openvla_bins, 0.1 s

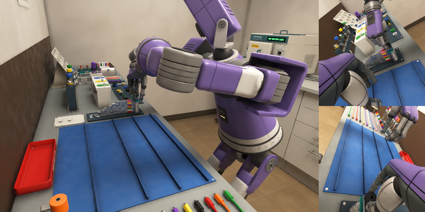R -123 -65 1096, -2 93 37, -5 37 -93, 7, tips 10 31 123, 16 63 125, 6 45 63, -10 42 56. L -91 -47 882, -3 93 37, 61 31 -73, 31, tips 15 -24 125, 24 -70 126, 7 -70 126, -10 -41 66. Base. Camera 462, 3 -93 -37

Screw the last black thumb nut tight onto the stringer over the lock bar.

128 128 128 128 148 137 0 128 128 128 128 128 128 128 128 128 128 128 128 128 128 128 128 128 128 84 128 128 128 128 128 128 128 128 128 128 128 128 128 128 128
